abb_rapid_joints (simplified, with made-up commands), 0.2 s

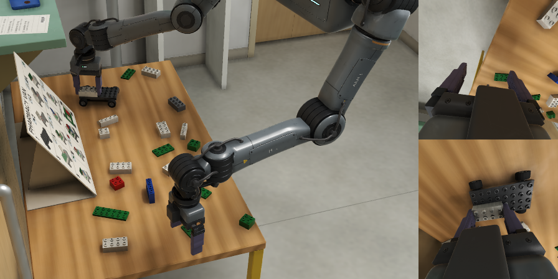R joints 28 14 35 46 21 -76 65, 481 -570 50, 1 0 -100, -85 53 -1, 62. L joints 17 -2 -5 72 3 -89 2, 531 202 83, 0 0 -100, 0 -100 0, 94. Torso joints 520. Base. Camera 1032 1082 1183, -42 -66 -62, -86 51 3
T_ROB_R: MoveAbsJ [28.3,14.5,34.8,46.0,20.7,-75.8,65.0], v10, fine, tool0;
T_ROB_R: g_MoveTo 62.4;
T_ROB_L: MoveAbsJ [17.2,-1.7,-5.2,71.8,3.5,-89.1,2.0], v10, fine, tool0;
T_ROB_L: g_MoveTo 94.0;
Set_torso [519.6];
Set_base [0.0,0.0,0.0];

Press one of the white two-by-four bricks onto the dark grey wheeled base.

T_ROB_R: MoveAbsJ [27.5,13.7,35.8,44.5,20.2,-73.8,65.0], v60, fine, tool0;
T_ROB_R: g_MoveTo 50.0;
T_ROB_L: MoveAbsJ [16.6,-1.5,-5.1,72.7,3.4,-89.5,1.9], v20, fine, tool0;
Set_torso [518.5];
Set_base [-0.1,0.0,0.0];
